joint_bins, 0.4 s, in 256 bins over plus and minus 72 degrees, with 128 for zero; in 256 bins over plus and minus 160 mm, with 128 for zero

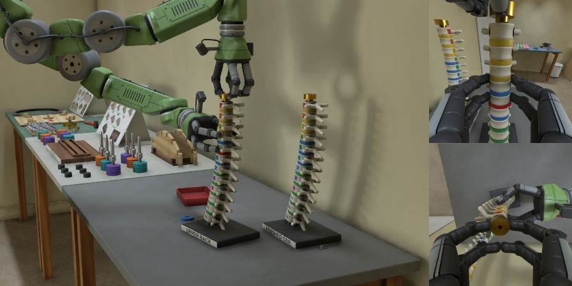R joints 11 35 50 28 61 -149 -49, 636 -302 348, 0 0 -100, -16 99 0, 22, tips 18 -20 130, 18 19 131, -18 7 126, -18 -8 126. L joints -29 31 26 15 109 -49 -4, 615 -296 248, 30 -94 -17, -95 -30 0, 29, tips 18 22 146, 18 -23 146, -18 -24 146, -18 23 146. Torso joints 766. Base. Camera 213 -1713 520, 25 95 -19, 97 -26 -1

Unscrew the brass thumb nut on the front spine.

126 121 138 125 128 128 42 16 128 125 129 128 133 131 128 134 131 128 122 131 128 129 125 131 127 128 129 28 128 128 128 128 128 128 128 128 128 128 128 128 129 128 128 128
